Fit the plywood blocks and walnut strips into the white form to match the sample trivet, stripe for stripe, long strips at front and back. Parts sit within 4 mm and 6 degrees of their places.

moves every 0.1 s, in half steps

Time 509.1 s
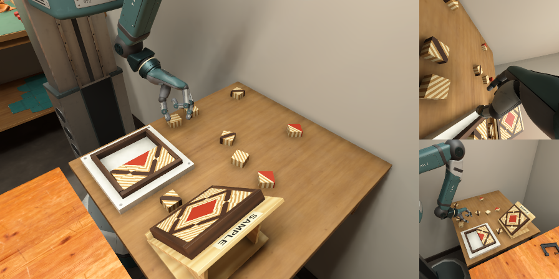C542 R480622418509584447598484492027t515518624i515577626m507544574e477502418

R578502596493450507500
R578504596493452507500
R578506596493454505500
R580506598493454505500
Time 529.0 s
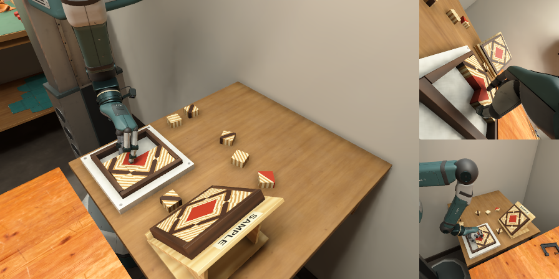C542 R445633387492591459562473427027t515517624i516575626m507544572e443512390

R496494507500500502500t500503500
R501478504500498502500
R515462499500494502500t500499500i500501500m499500501
R549460492501482506500m499500502
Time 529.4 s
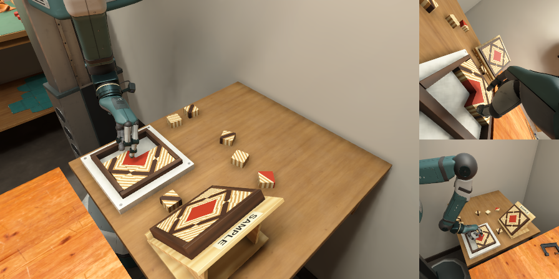C542 R446627387492591459565473429026t515519624i516575626m506544573e444508391

R585466485500472508500
R610476482500466510500m500500501
R621484480501464513500
R623492480501466513500
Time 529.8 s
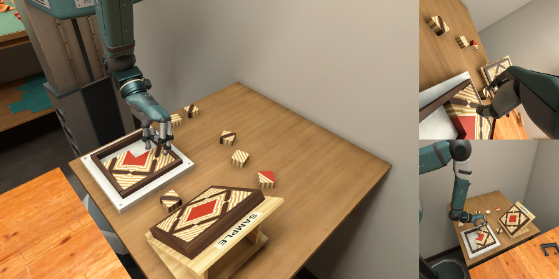C542 R469623383494590458582480447027t515518624i516576626m506544574e455494400

R624496481500468512500
R626498481498468512500
R626500481498470512500
R626504481500472512500
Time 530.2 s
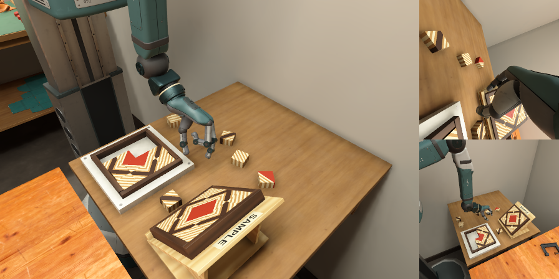C542 R495623378496589455594488467027t515518624i516576626m506544574e465490410

R626506483500474512500
R624510483498476510500
R622512482498478510500
R615514485498480510500
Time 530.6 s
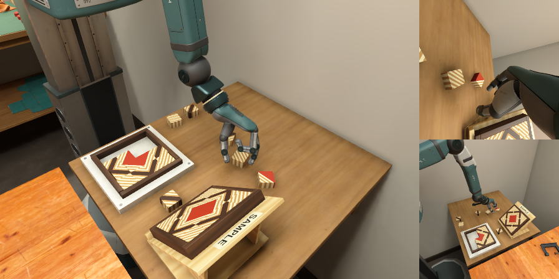C542 R521625374496588454599496484027t515518624i516576626m506544574e473493416

R600516488498482508500
R577518492497486505500
R554516495497490504500
R529510498
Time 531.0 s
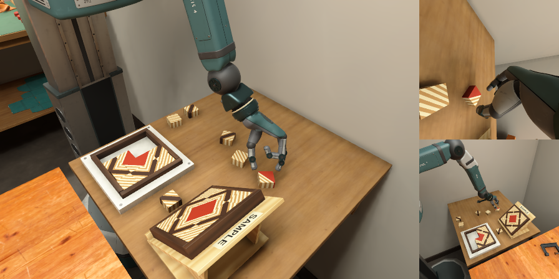C542 R535629371496588452600500493027t515518624i516576626m506544574e477501419

hold
hold
R500500502
R500504500
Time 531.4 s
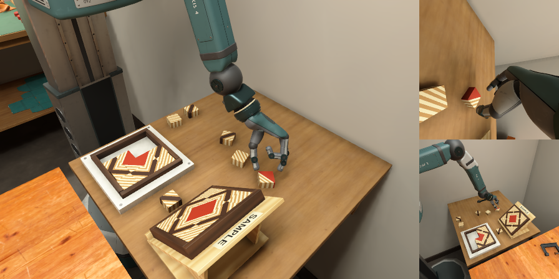C542 R536629372497588452600500493027t515518624i516576626m506544574e478502419

R500518500
R500534500
R500538502
R500530500
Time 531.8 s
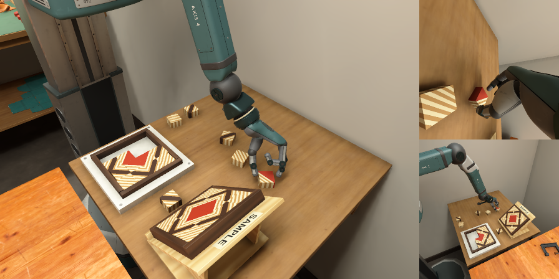C542 R536635372496588452600500493027t515518624i516576626m506544574e478507418

R500520500
R500512500
hold
R500502500
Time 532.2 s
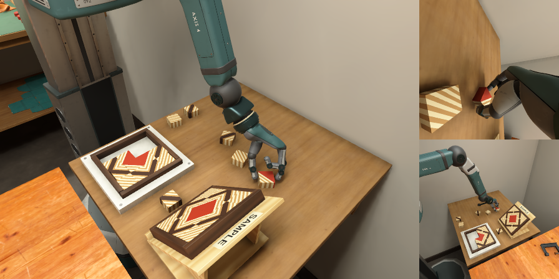C542 R536638372497588452600500493027t515518624i516576626m506544574e479510418

Rt500505500i499495500
hold
Rt500505500i500494500
Rt500505500i500494500
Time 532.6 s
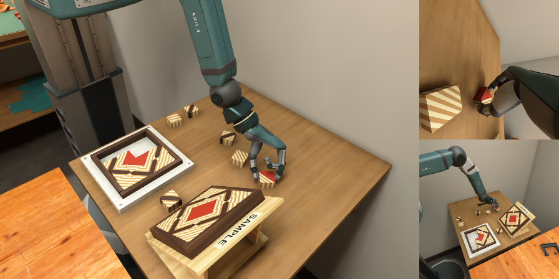C542 R536638372497588452600500493021t515521625i515572626m506544574e479510418

Rt500502499i501496499
Rt500506498i501492498m500500497
Ri501493498
Rt500508499i500493499m500500497
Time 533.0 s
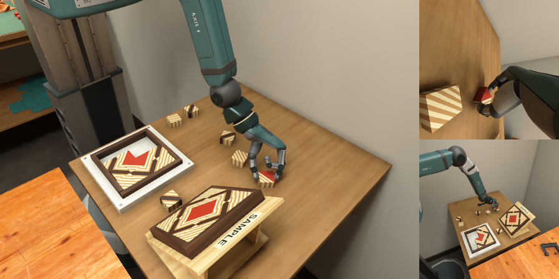C542 R536638372497588452600500493020t515521624i515570625m506544571e479510418

Rt501508499m500500497
Rm500500497
Rm500500497
R500500500502502500500
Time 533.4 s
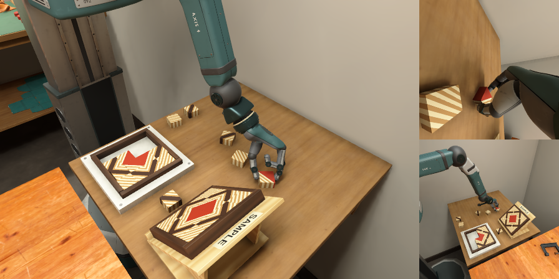C542 R536638372497588452600500493020t515522624i515571626m506544568e479510418

R500500498511510498500m500500497
R501498496521520498500
R501498494527526495500
R501498494526530495500
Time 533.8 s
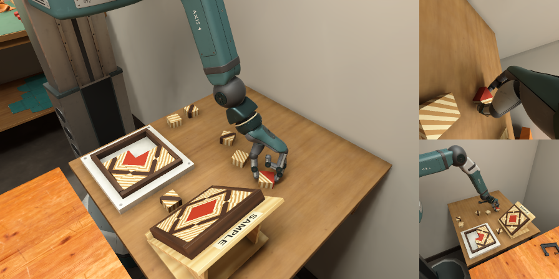C542 R536638371492594466597500478020t515522624i515571626m506544565e478510417

R499498494524530493500
R499500496524530493500
R499500496522532490500
R499500496522532490500
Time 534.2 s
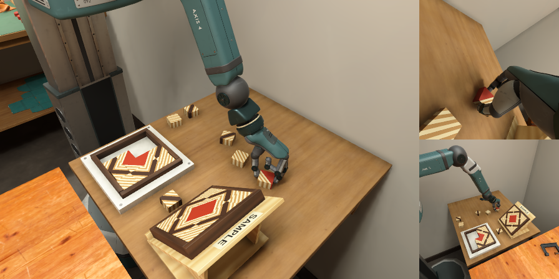C542 R536638371493599485590500456020t515522624i515571626m506544565e477509416

R497500495520532490500
R497500495519532488500
R497500495517532487500
R497500495517532487500
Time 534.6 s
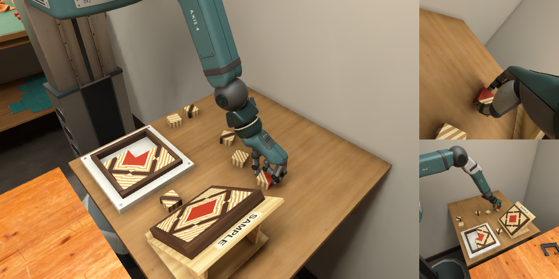C542 R536638371499600498579500439020t515522624i515571626m506544565e476509415

R496500497517532485500
R496500497515532485500
R496500497514530482500
R495502497514530482500
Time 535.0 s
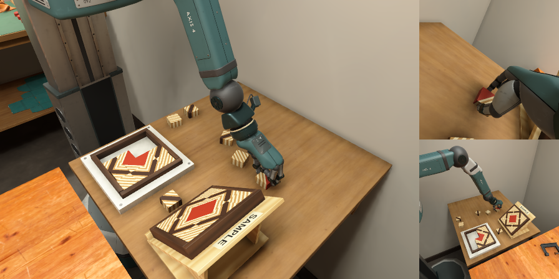C542 R536638371513599510561500421020t515522624i515571626m506544565e475510414

R495502497514532480500
R494502499513530478500
R494502501513530478500
R494502501511528478500
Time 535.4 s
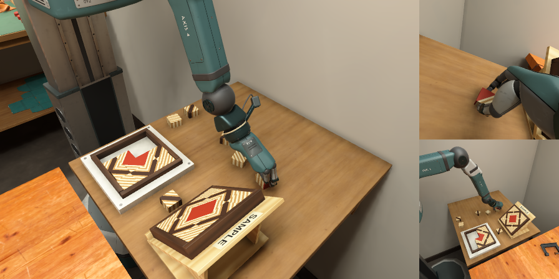C542 R535638370531594514541500409020t515522624i515571626m506544565e475510413

R494504501509528475500t499507499m500501499
R496504499509526475500t500505499i501494499
R498502500506516483500t500502500i500498500m501500500
Rt501499500i500501500m500499501
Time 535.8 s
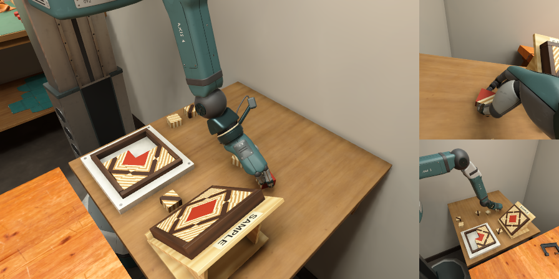C542 R535638371546588513528500404021t515522624i515571626m506544564e474512413

Rt501497500i500503500
Rt500495500i500505500
Rt500494500i500507500m500500504
Rt500497500i501504500m500500506
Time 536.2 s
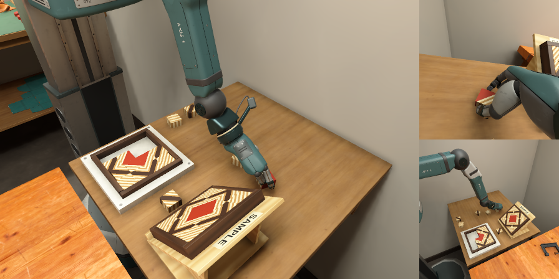C542 R535638371546588513528500404029t515516624i515577626m506543567e474512413

Rm500500506
Rm500500505
hold
hold
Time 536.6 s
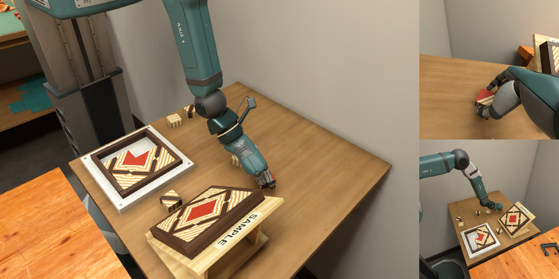C542 R535638370546588513528500404030t515516624i515578626m506543573e474512413

R498480500500498502500m500500501
R500462500495494503500
R502460500483478513500
R505472503471462523500
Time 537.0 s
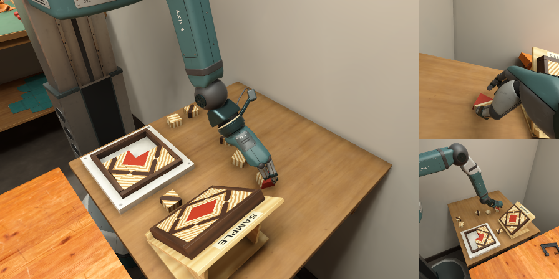C542 R535632370539592510538494408030t515516624i515578626m506543574e474506413

R507480506461452529500
R507486507455446529500
R507490507453444531500
R506492509454444533500
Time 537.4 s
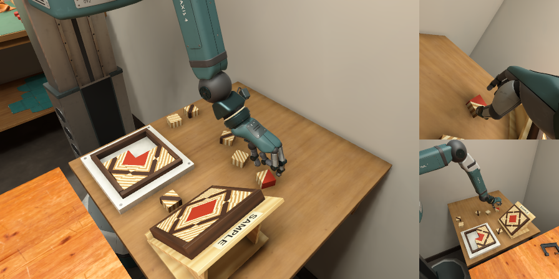C542 R535629371517598490573480434030t515516624i516578626m506543574e475503415

R504494509452446533500
R502498509452446533500
R502502509452446533500
R504502509453448531500
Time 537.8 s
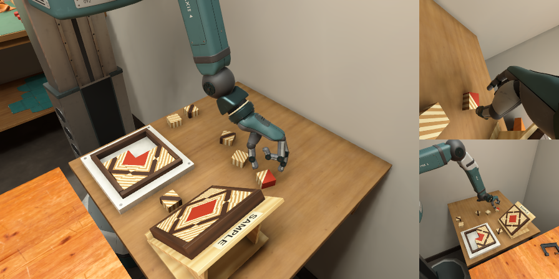C542 R535628371505593464594483470030t515516624i516578626m506543574e477502417

R502504509455452528500
R500504508460460524500
R499506506470468518500
R499506504479478514500
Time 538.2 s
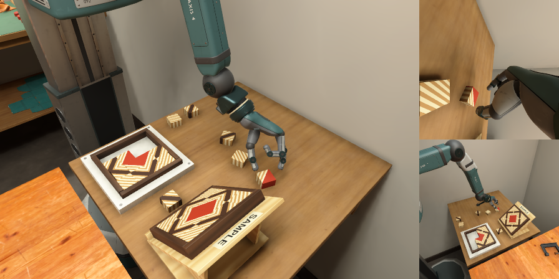C542 R536629372504579438600498504030t515516624i516578626m506543574e478504419

R500504502488488508500
hold
hold
R498518500
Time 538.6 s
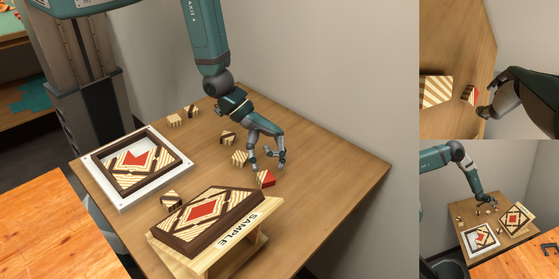C542 R536629372505577436600500508030t515516624i516578626m506543574e479504419

R498534500
R498538500
R500530498
R500520500
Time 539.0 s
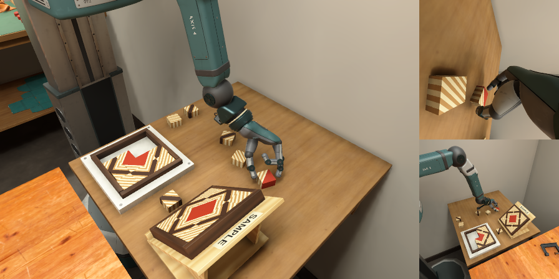C542 R535637372505577436600500507030t515516624i516578626m506543574e479511419

R500514502
hold
hold
Rt500505500i500494499
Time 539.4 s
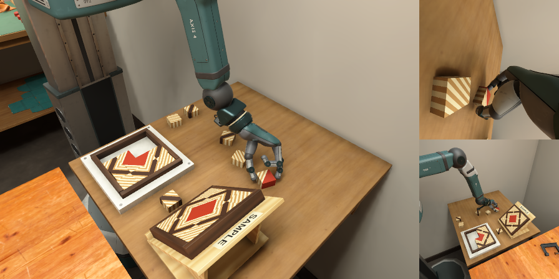C542 R536638372505577436600500508029t515516624i516578626m506543574e479512419

hold
Ri500495500
Rt500504500i500496500
Rt499500500i499500500
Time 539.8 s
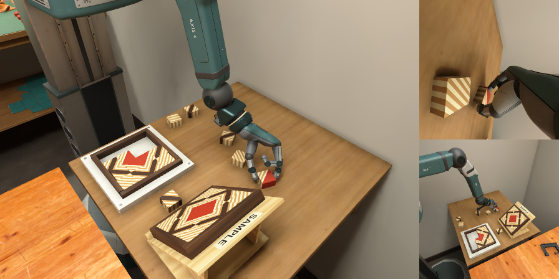C542 R536638372505577436600500508023t515520624i515573625m506543574e479512419

Rt500504499i500497499m500500499
Rt500505499i500495499m500500497
Rt501506499i501494499
Ri501494499m500500497
Rm500500497
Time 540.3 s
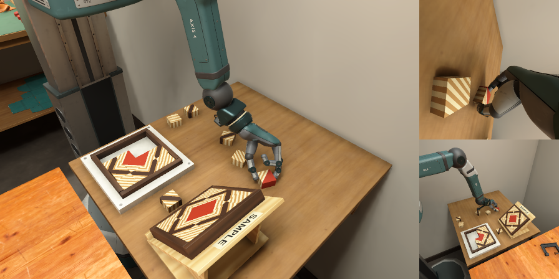C542 R536638372505577436600500508021t516521624i515572625m506543571e479512419

Rm500500497
R500500498502502500500t500506499m500500497
R501498496512510500500
R501498496524518501500m500500497
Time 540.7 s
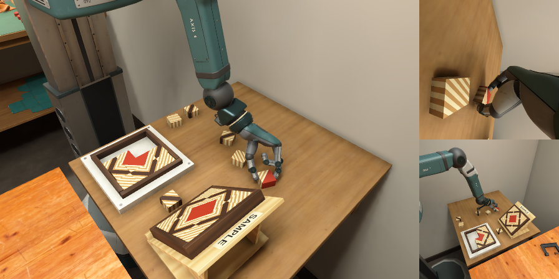C542 R536638372504578437600500506021t516521624i516572625m506543568e479512419

R503498495531524500500
R503498495531526498500
R501498494529526498500m500501499
R501498496527526497500
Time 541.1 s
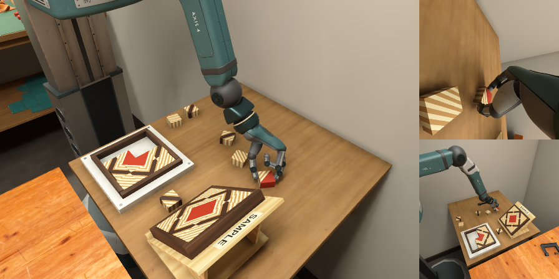C542 R536638371494590457599500487021t515521624i516572625m506544565e478510418

R501498496526528495500
R501498494526530493500
R501498494524530493500
R499498494522530492500
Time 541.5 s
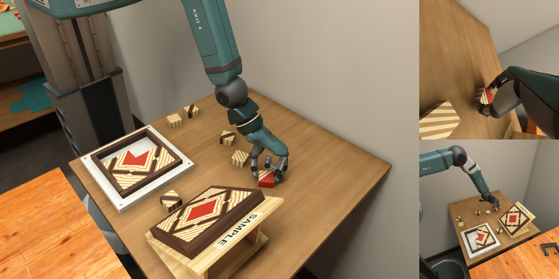C542 R536638371492596474595500469021t515521624i516571625m506544565e477509417

R499498496520530490500
R497500495520532490500
R497500495519532488500
R497500495519532488500
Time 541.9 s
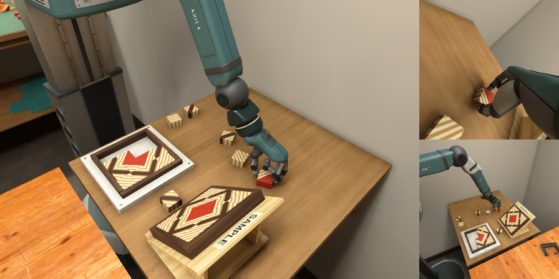C542 R536638371496600493584500446021t515522624i516571625m506544565e477509415

R496500497517532487500
R496496497515528487500
R496478499510518492500
R489458502
